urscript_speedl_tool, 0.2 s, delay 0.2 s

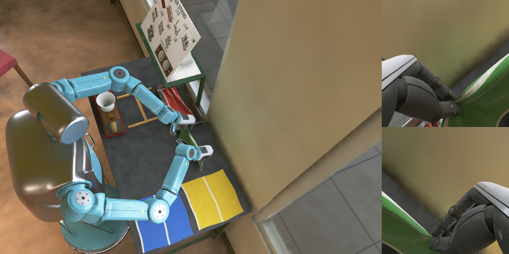R 211 1366 619, 11 99 4, 91 -12 39, 0, tips 15 28 124, 20 40 122, 5 40 122. L 131 1372 785, 11 99 5, -91 12 -39, 0, tips 16 -38 125, 22 -50 126, 4 -46 125. Base. Camera 1500, 9 86 50, 99 -10 0

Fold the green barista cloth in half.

speedl(in_tool([0.006, -0.072, -0.055, -0.12, 0.01, 0.00]), a=5) # right
rq_move(255) # right
set_thumb([0.000, 0.000, 0.000]) # right
set_index([0.000, 0.000, 0.000]) # right
set_middle([0.000, 0.000, 0.000]) # right
speedl(in_tool([-0.004, 0.069, -0.058, 0.12, 0.00, 0.00]), a=5) # left
rq_move(255) # left
set_thumb([0.000, 0.000, 0.000]) # left
set_index([0.000, 0.000, 0.000]) # left
set_middle([0.000, 0.000, 0.000]) # left
set_base([0.000, 0.000, 0.00])
